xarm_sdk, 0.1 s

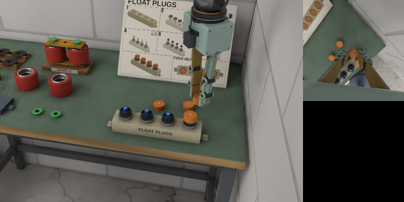R 748 -578 119, 2 -2 -100, -82 -57 -1, 37. Base. Camera -65 -571 661, 80 14 -58, 18 -98 2
arm.set_servo_cartesian([748.1, -578.2, 118.9, -179.7, -1.4, -55.0])
arm.set_gripper_position(177)
base.move(0.0, 0.0, 0.0)

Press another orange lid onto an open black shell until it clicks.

arm.set_servo_cartesian([718.9, -536.1, 132.6, -179.9, -0.1, -55.0])
arm.set_gripper_position(126)
